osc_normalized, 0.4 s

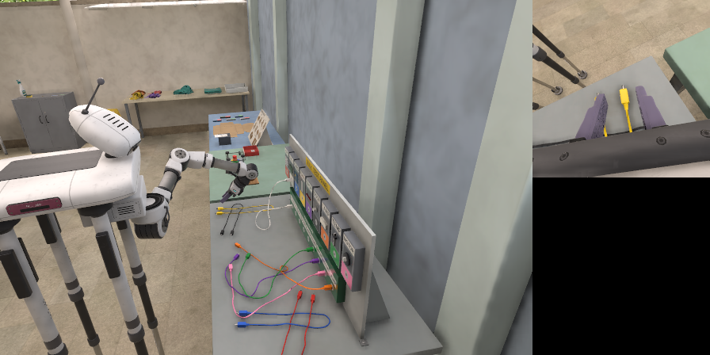R 581 360 71, -66 28 -70, 39 92 0, 40. Base. Camera 376 -1157 879, 26 87 -42, 95 -30 -4

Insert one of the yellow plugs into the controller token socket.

[-0.023, 0.005, -0.064, 0.000, 0.001, 0.005, 0.55, 0.000, 0.000, 0.000]
